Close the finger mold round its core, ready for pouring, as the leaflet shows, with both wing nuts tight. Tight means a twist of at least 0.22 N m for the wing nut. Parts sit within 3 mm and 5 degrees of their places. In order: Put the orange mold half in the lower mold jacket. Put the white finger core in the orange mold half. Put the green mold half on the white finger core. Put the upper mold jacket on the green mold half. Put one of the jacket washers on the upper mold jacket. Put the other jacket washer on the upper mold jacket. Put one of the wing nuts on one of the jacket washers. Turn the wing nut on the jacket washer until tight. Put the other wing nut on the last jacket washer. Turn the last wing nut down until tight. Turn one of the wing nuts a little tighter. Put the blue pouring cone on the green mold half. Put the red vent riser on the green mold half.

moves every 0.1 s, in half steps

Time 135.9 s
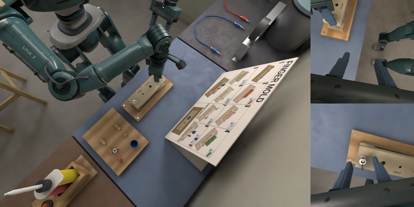C571 R501647331500600501475500403044e434605300 L499633371467587463425500567056e524584466

hold
R499504489
R500506477
R513506477500498500500
R528502483500496500500
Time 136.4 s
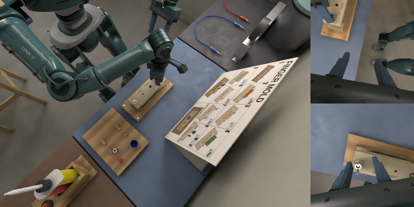C571 R503648327500600501476500403044e434605299 L499633371467587463425500567056e524584466

R527500479498494499500
R513500468499494498500
R496500463501496498500
R485500466500496500500
R473500478500494500500
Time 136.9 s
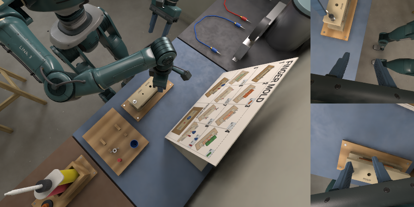C571 R504648320500600500481500402044e433603297 L499633371467587463425500566056e524584467

R462500493500494500500
R457500504500494500500
R459500511499494502500
R473500523499494502500
R488500534
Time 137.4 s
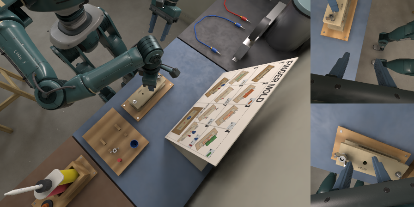C571 R495648323500600500486500401044e427605293 L499633371467587463425500567056e524584466

R503502540500494500500
R514502537500494500500
R528500525502494501500
R541498510502494501500
R546500501500494500500
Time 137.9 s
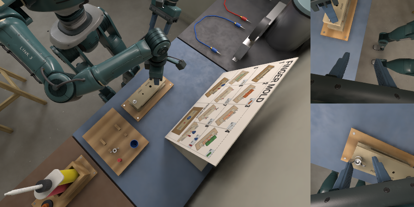C571 R501648329500600500491500400044e433604298 L499633371467587463425500566056e524584466

R544500492500494500500
R531500480501496498500
R518500468501496498500
R503498459500496500500
R493498460498494499500
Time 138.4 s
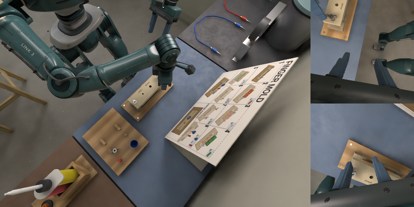C571 R507648322500600500496500400045e436601300 L499633371467587463425500566056e524584467

R477500473498494499500
R464502488500494500500
R457502498500496500500
R458500502500496500500
R468500516500494500500
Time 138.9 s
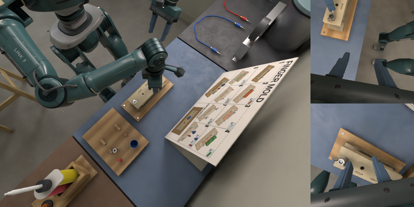C571 R497648320501600500501500400044e428603293 L499633371467587463425500567056e524584466

R481500530500494500500
R495502540501494502500
R507500540501494502500
R524500532500494500500
R538500519500494500500
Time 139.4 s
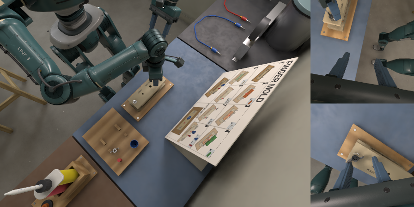C571 R499648328500600499506499400044e431604296 L499633371467587463425500567056e524584466

R543500508502494501500
R546500501502494499500
R537500486501496498500
R525500472499496498500
R511500462499496498500
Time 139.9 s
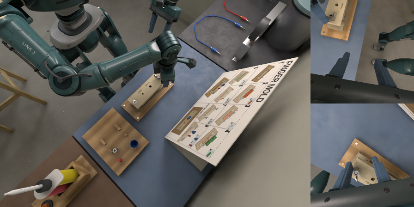C571 R508648325500600500511500401045e438601301 L499633371467587463425500566056e524584467

R499500460500496500500
R482500468500494500500
R467500478
R459500490500494500500
R459500497500494500500
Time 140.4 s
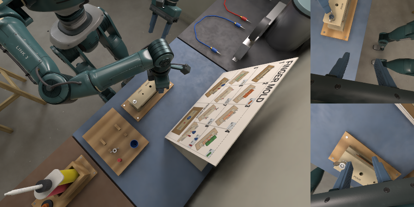C571 R502648319500600500516500401044e432601295 L499633371467587463425500567056e524584467

R466500511499494502500e478516490
R476500526499494502500e490514499
R487500538500494500500
R499500539500494500500
R517500534502494501500
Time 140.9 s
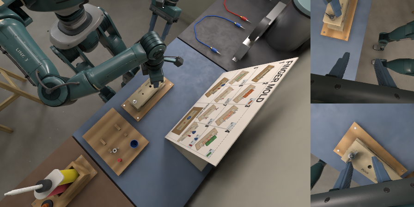C571 R498648326500600500521500402044e430603294 L499633371467587463425500567056e524584466

R533500524502494501500
R541500516500494500500
R545500511500496500500
R539500494500496500500
R529500477501494498500
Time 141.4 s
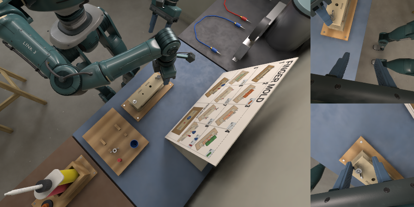C571 R508648328500600500526500404044e438601301 L499633372467587463425500566056e524584467

R518500466501494498500
R507500460500496500500
R490500464500496500500
R472500473499496498500
R461500483498494499500
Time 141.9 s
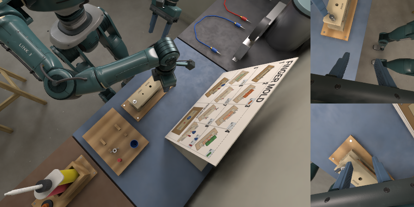C571 R506648320501600500531500405044e435600298 L499633371467587463425500567056e524584467

R460500488500494500500
R463502504
R469502520500496500500
R480500534
R491500539
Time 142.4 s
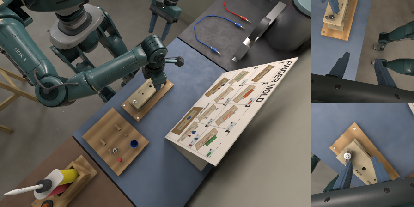C571 R498648324501600500534499406044e429602293 L499633371467587463425500567056e524584466

R510500538501500502500
R529500531
R540500522
R544500515
R538500496
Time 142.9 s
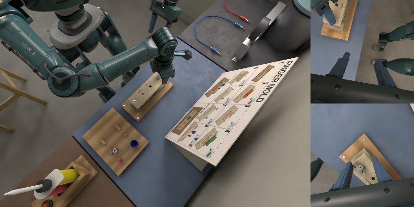C571 R506649330500600500534500406044e437601300 L499633371467587463425500566056e524584466

R522500481
R487500496
R456502516
R463504519
R486504506
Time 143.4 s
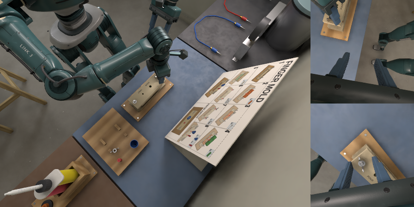C571 R502649331500600500534500406044e434602298 L499633371467587463425500567056e524584466

hold
hold
hold
hold
R502496501
R500482500
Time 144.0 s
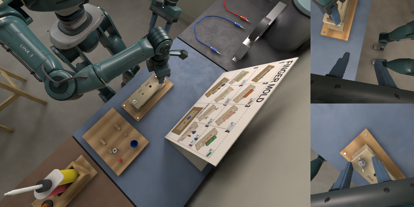C571 R502649331500600500534500406044e434602298 L499633371467587463425500566056e524584466

R496466493501500498500
R481464465502502492500e471496471
R465470440503506488500
R456482421504508487500
R452492413506506485500
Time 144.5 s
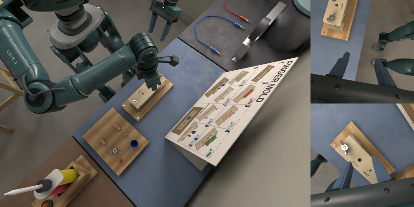C571 R494641317509600503530500405044e423601289 L499633371467587463425500567056e524583466

R451498411506506485500
R451502411504508485500
R451504411502508484500
R451506411504506485500
R451508411504506485500
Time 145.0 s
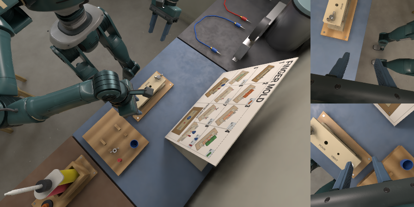C571 R480642292524597506524500403044e396601278 L499633371467587463425500566056e524583467

R451512411502506484500
R451514411502508484500
R451516411502508484500
R453520416502506484500
R458522421502506486500
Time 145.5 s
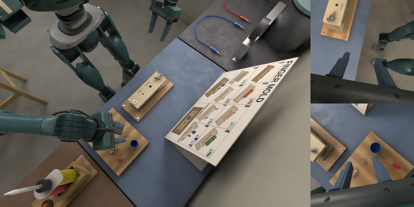C571 R467647269539592507518500402044e373599276 L499633371467587463425500566056e524583467

R463524431501506488500
R468524443501506488500
R477524458500504492500
R484522468500502494500
R492514483501502496500
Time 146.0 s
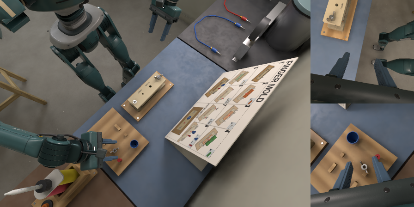C571 R461653256546588507515500401044e365599278 L499633371467587463425500566056e524583467

hold
hold
hold
R500500500500500500482
hold
hold
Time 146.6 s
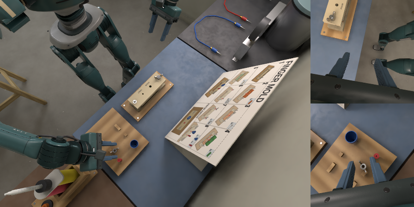C571 R460653256547588507514500401030e364599278 L499633371467587463425500566056e524583466

hold
hold
hold
R498510501
R495528505500498500500
R495536505
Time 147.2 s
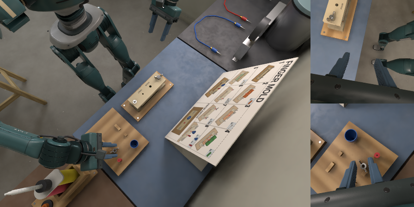C571 R460656256547588507515500401026e364599278 L499633371467587463425500567056e524583466

R498532501
R500522500
hold
hold
hold
R500500500500500500481
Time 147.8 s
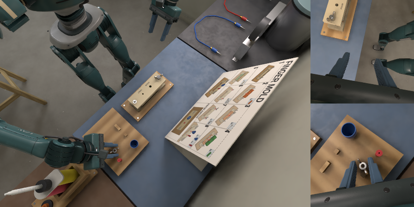C571 R460661257547588507515500401026e364601279 L499633371467587463425500567056e524583466

hold
hold
hold
hold
hold
R501490502
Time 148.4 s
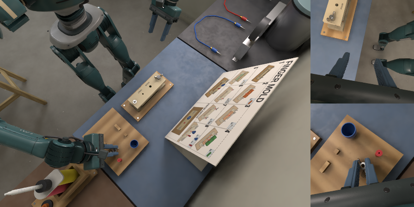C571 R460661257547588507515500401014e364601279 L499633371467587463425500566056e524583466

R503474505500502500500
R505462518499506502500
R512456539499512502500
R516456559500516500500
R522462575500516500500
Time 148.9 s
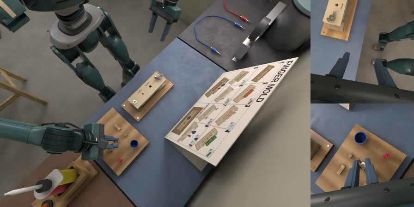C571 R462651265547588503507500400014e363598278 L499633371467587463425500567056e524583466

R526468584500518500500
R527474589500518500500
R525482586502518501500
R523486581501516502500
R521492573501514502500
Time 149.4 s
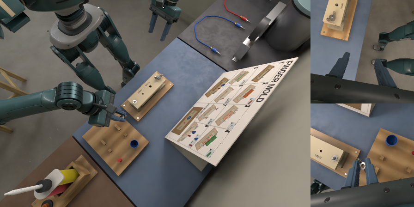C571 R469644288546588495491500400014e369601278 L499633371467587463425500567056e524583466

R519496564500514500500
R516498554500512500500
R513502543500508500500
R507504527
R503502511500502500500
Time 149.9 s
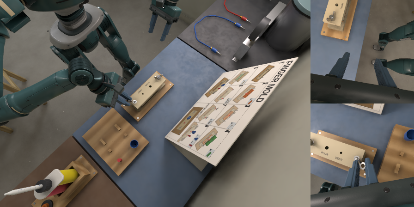C571 R473644301546588491482500402014e378607279 L499633371467587463425500567056e524583466

hold
hold
hold
R502500501
R506500502
R509502505
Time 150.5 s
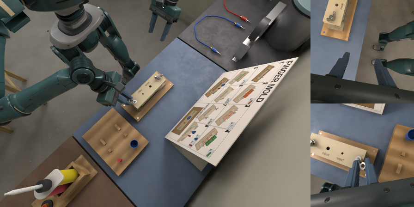C571 R473644302546588491481500402014e379607279 L499633371467587463425500567056e524583466

R511502505
R511502505
R509500505
R509500505
R509502505
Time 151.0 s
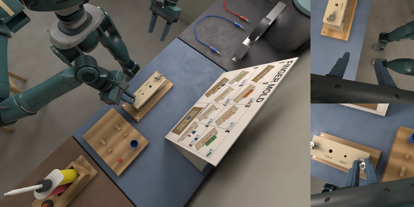C571 R476644303546588491481500402014e382608279 L499633371467587463425500566056e524583466

R510504503
R510506503
R508508502
R506508502
R502506501
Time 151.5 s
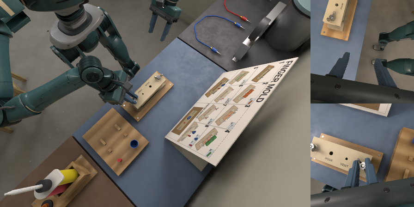C571 R478646304546588491481500402014e385610280 L499633371467587463425500566056e524583466

R499506502
R500506500
R500506500
R500506500
R500506500
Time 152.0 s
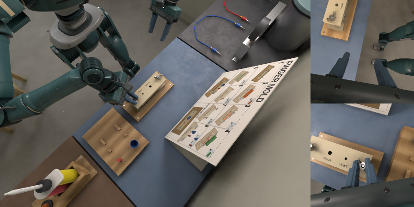C571 R478647304546588491481500402014e384610280 L499633371467587463425500567056e524583466

R500506500
R500508500
R500500500
hold
hold
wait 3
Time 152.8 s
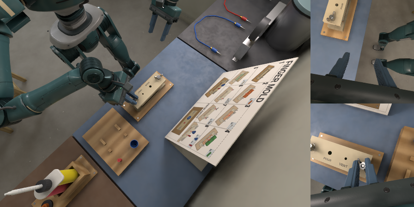C571 R478647304546588491481500402014e384610280 L499633371467587463425500566056e524583466

R500500500500500500530
hold
hold
hold
hold
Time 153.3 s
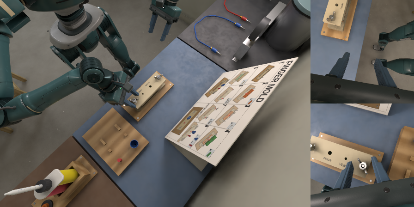C571 R478647304546588491481500402044e384610280 L499633371467587463425500567056e524583466

hold
R500500500501496504500
R499500502501486513500
R499500504498476520500
R497500503498472522500
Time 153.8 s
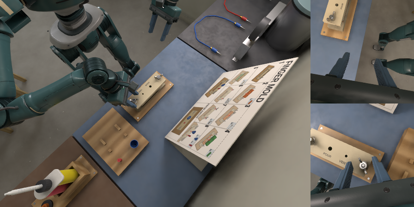C571 R478648304537593495494497400044e388609280 L499633371467587463425500566056e524583466

R498500501498474522500
R498498501498474522500
R498498501498474522500
R496498501498474522500
R496498501500474523500
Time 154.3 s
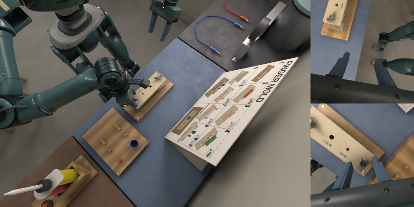C571 R477647304517598500519496402044e397606280 L499633371467587463425500566056e524583466

R498500501500474523500
R498500501498474522500
R498498499497478518500
R498498499498484514500
R498498499500490508500
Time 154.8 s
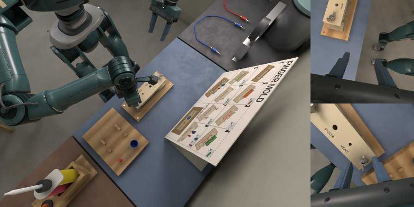C571 R476647304500600500538500408044e406603281 L499633371467587463425500566056e524583466

hold
R500500500
hold
R503502497
R506504487
R513506483501500498500
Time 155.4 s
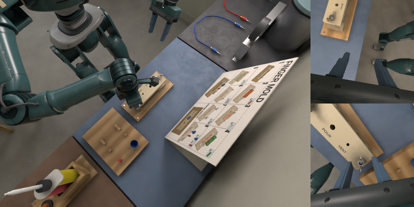C571 R477648302499600500539500408044e406603281 L499633371467587463425500567056e524583466

R526504497501496498500
R534500505500492500500
R535500493500490500500
R529500479500490500500
R517500470498490499500
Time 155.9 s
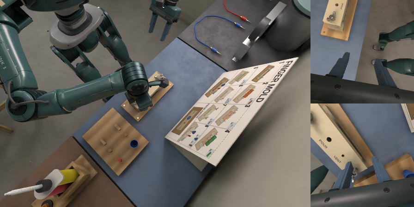C571 R485648300499600500546501411045e413602283 L499633371467587463425500566056e524583467

R504500466499490498500
R487500467501490498500
R475500472500490500500
R467500478500490500500
R465500486500490500500
